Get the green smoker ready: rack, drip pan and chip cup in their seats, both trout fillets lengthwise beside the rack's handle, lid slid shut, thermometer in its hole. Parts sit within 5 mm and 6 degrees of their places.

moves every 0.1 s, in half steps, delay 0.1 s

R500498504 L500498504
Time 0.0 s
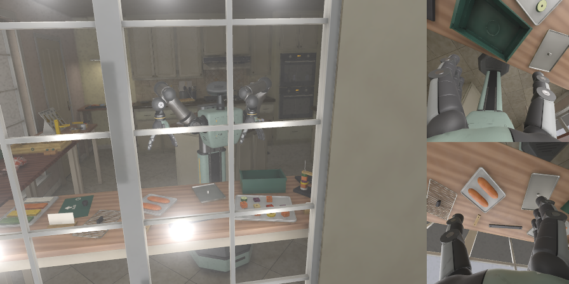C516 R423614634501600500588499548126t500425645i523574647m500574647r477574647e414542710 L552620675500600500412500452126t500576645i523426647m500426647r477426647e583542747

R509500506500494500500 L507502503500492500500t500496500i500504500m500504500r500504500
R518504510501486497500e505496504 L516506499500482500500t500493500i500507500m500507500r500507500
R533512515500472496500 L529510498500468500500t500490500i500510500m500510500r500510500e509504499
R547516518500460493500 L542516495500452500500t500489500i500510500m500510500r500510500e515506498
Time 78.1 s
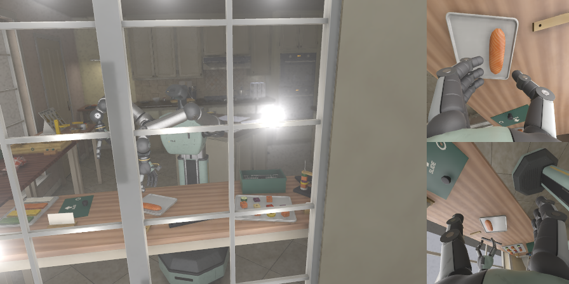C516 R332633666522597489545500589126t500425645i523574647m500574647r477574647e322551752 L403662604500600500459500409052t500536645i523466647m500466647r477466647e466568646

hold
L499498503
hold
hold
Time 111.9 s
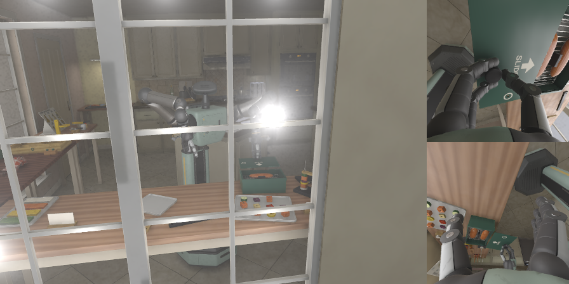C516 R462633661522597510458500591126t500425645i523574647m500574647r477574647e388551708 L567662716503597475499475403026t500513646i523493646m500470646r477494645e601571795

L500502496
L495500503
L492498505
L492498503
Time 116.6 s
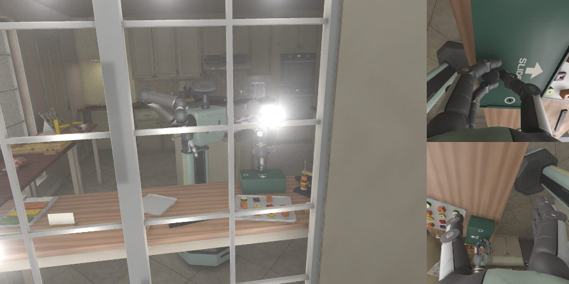C516 R461633661522597510458500591126t500425645i523574647m500574647r477574647e388551708 L567667673500600499500499400029t500510644i523497644m500464648r477495644e564581749

L501498506t500501500i500498500
Lt500503500i500496500m500497500r500496500
Lt500509500i500490501m500495499r500490501
Lt500514500i500482502m500493498r500484502
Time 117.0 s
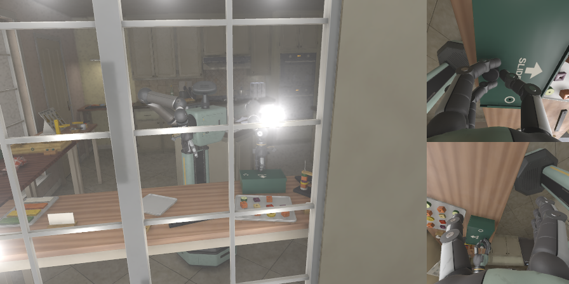C516 R461633661522597510458500591126t500425645i523574647m500574647r477574647e388551708 L567667673500600500500500400031t500512644i523495644m500463649r477493644e564581749

Lt500516500i500480502m500492498r500482502
Lt500516501i500481502m500491499r500483502
Lt500515501i500484501m500490500r500484501
Lt500514501i500485501m500489500r500486501
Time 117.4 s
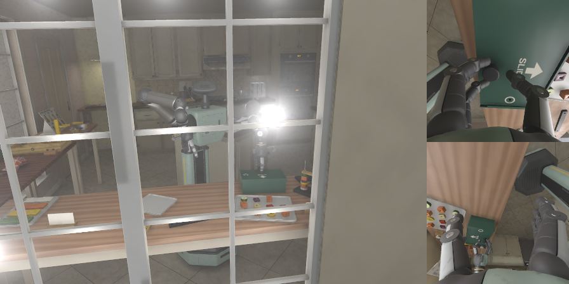C516 R461633661522597510458500591126t500425645i523574647m500574647r477574647e388551708 L567667673500600500500500400054t500526644i523476646m500455647r477475646e564581749

Lt500510500i500490500m500493500r500490500
Lm500497500
Lm500501500
hold
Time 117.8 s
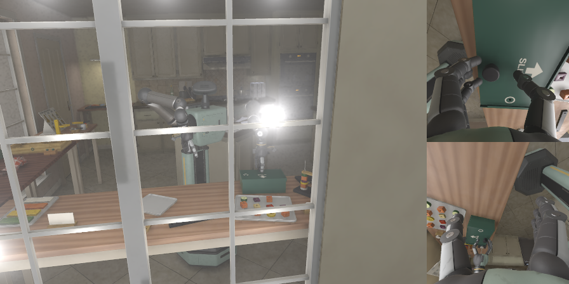C516 R461633661522597510458500591126t500425645i523574647m500574647r477574647e388551708 L567667673500600500500500400076t500539645i523462647m500445647r477462647e564581749

Lm500503500
Lm500503500
Lm500503500
Lm500503500
Lm500503500
Lm500503500
Lm500503500
Lm500503500
Lm500504500
hold
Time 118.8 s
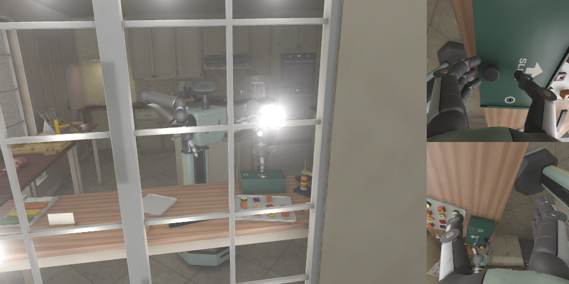C516 R461633661522597510458500591126t500425645i523574647m500574647r477574647e388551708 L567667673500600500500500400069t500540645i523461646m500453647r477461647e564581749

Lm500504500
hold
Lm500503500
Lm500503500
Lm500504500
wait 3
Lm500501500
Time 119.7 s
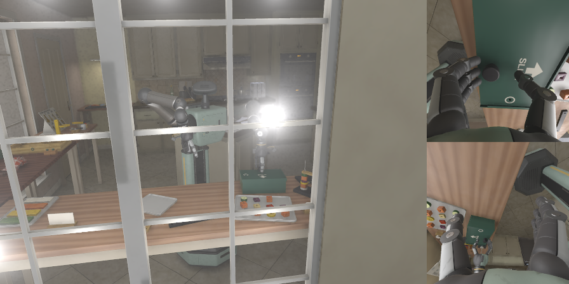C516 R461633661522597510458500591126t500425645i523574647m500574647r477574647e388551708 L567667673500600500500500400062t500540645i523461646m500460647r477461647e564581749

L500498507
hold
L500498504
hold
hold
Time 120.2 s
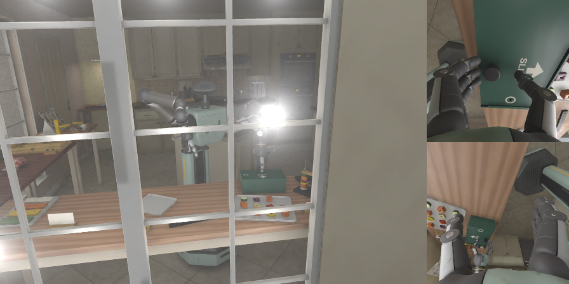C516 R461633661522597510458500591126t500425645i523574647m500574647r477574647e388551708 L567667674500600500500500400062t500540645i523461646m500461647r477461647e564581749

L500484504
L501466506
L504450510
L512444516500502500500
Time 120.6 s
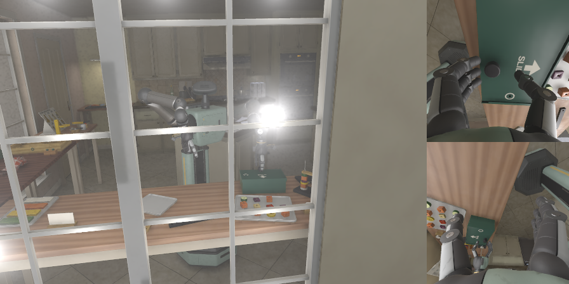C516 R461633661522597510458500591126t500425645i523574647m500574647r477574647e388551708 L567662674500600500500500400062t500540645i523461646m500461647r477461647e564579750

L537450533501514502500
L560462547501524502500
L568474552500526500500
L563480548500524500500
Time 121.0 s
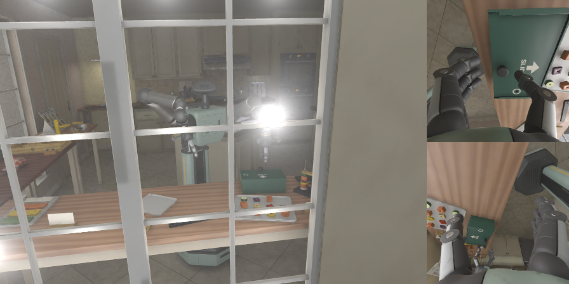C516 R461633661522597510458500591126t500425645i523574647m500574647r477574647e388551708 L577653681500600500488500401062t500540645i523461646m500461647r477461647e568572756

L547484537500518500500
L528488525500510500500
L513492513500506500500
hold
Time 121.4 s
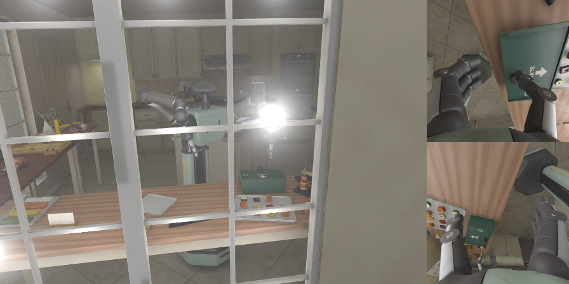C516 R461633661522597510458500591126t500425645i523574647m500574647r477574647e388551708 L586650687500600500476500403062t500540645i523461646m500461647r477461647e574567763

hold
hold
hold
B504500499
B510500497
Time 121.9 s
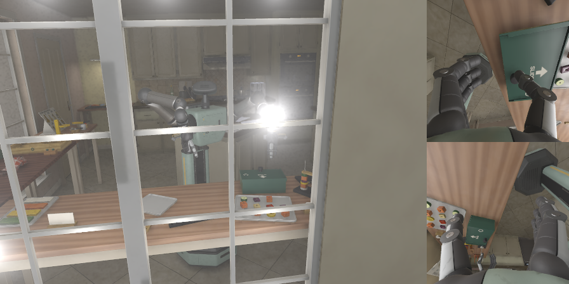C516 R461633661522597510458500591126t500425645i523574647m500574647r477574647e388551708 L586650687500600500476500403062t500540645i523461646m500461647r477461647e574567763

B517500495
B524500493
B531500492
B537499490
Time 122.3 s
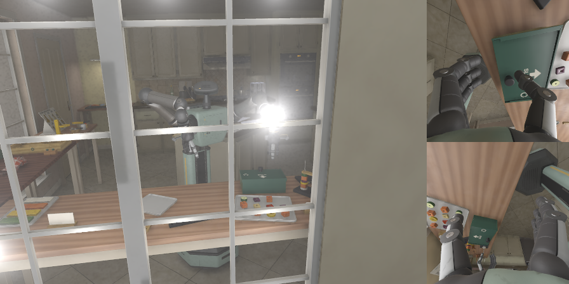C516 R463633656522597510459500591126t500425645i523574647m500574647r477574647e391551703 L589649681500600500474500403062t500540645i523461646m500461647r477461647e578567756

B542499489
B546500487
B550500486
B553499485
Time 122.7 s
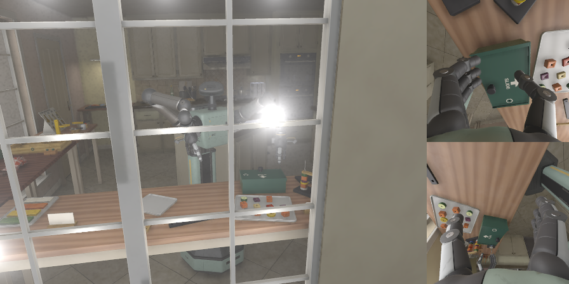C516 R470633642522597509462500593126t500425645i523574647m500574647r477574647e399551692 L596650662500600500471500404062t500540645i523461646m500461647r477461647e587567738

B555499485
B556499484
B556499484
B556499484
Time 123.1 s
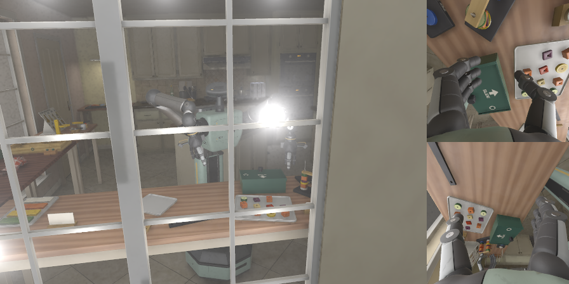C516 R477633623523597508467500594126t500425645i523574647m500574647r477574647e408551676 L604650637500600500467500406062t500540645i523461646m500461647r477461647e599567713

B555499485
B553499486
B549500487
B546500487
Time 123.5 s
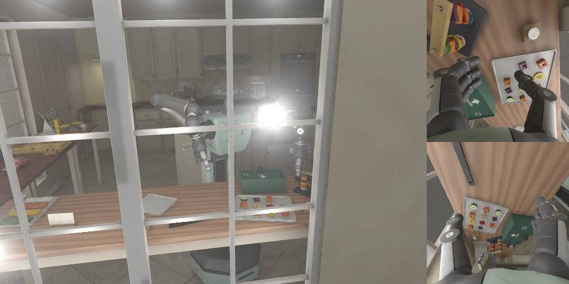C516 R484633603523597507471500596126t500425645i523574647m500574647r477574647e417551660 L611650611500600500462500407062t500540645i523461646m500461647r477461647e610567688

B540499489
B535499490
B528500492
B523500493
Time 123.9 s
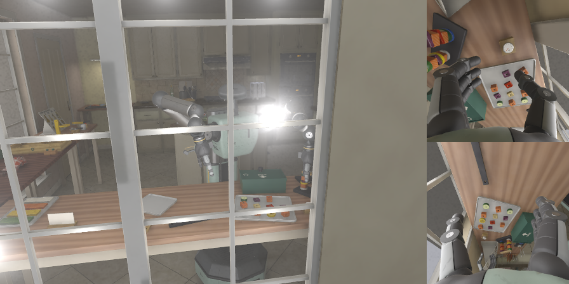C516 R488633589523597507475499597126t500425645i523574647m500574647r477574647e423551648 L615650592500600500459500409062t500540645i523461646m500461647r477461647e617567669

B515500496
B508500498
L500498507
hold
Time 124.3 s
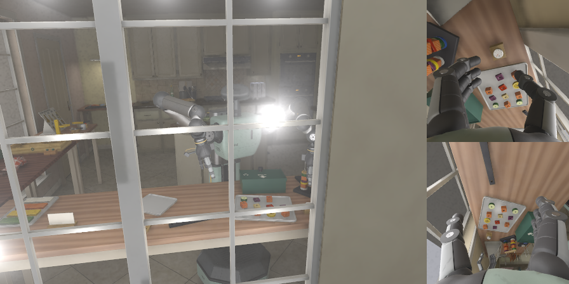C516 R490633583523597506476500597126t500425645i523574647m500574647r477574647e426551643 L617650584500600500458500409062t500540645i523461646m500461647r477461647e620567661

hold
hold
hold
hold
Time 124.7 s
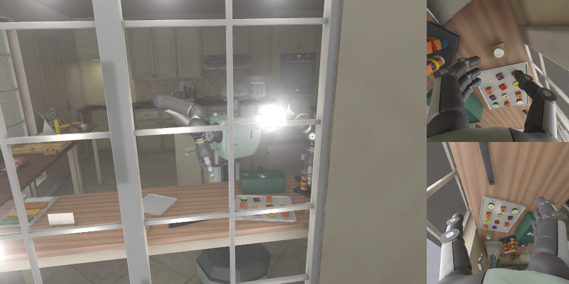C516 R489633583523597506476500597126t500425645i523574647m500574647r477574647e426551642 L617649585500600500458500409062t500540645i523461646m500461647r477461647e620567661

hold
hold
L500516504t500499500i500501500m500501500r500501500
L499538503t500495500i500505500m500505500r500505500
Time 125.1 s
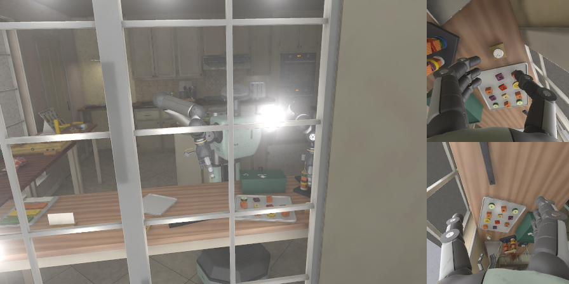C516 R489633583523597506476500597126t500425645i523574647m500574647r477574647e426551642 L617650585500600500458500409062t500540645i523461646m500461647r477461647e620567661

L499560503
L499572503t500495500i500505500m500505500r500505500
L499578503t500495500i500505500m500505500r500505500
L498578504t500497500i500501500m500502500r500502500
